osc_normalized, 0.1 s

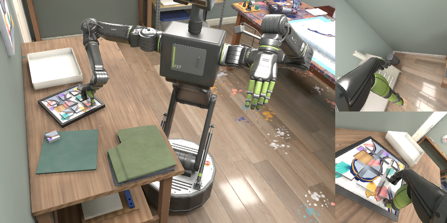R 230 -488 833, 4 0 -100, -48 -88 -2, 48, tips 15 15 124, 23 78 125, 6 78 125, -10 43 57, -21 42 51. L 498 298 1294, 0 0 -100, -100 0 0, 96, tips 15 12 123, 21 -106 124, 4 -106 125, -13 -107 122, -28 -104 102. Base. Camera 1339 241 1871, -74 -19 -65, -30 95 6

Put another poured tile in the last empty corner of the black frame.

[0.005, 0.001, -0.009, -0.001, 0.017, 0.001, 0.30, 0.000, 0.000, 0.000, 0.000, 0.000, 0.000, 0.000, 0.000, 0.000, 0.000, 0.000, 0.000, 0.000, 0.000, 0.000, 0.000, 0.000, 0.000, 0.000, 0.000, 0.000, -1.00, 0.000, 0.000, 0.000, 0.000, 0.000, 0.000, 0.000, 0.000, 0.000, 0.000, 0.000, 0.000, 0.000, 0.000, 0.000, 0.000, 0.000, 0.000]
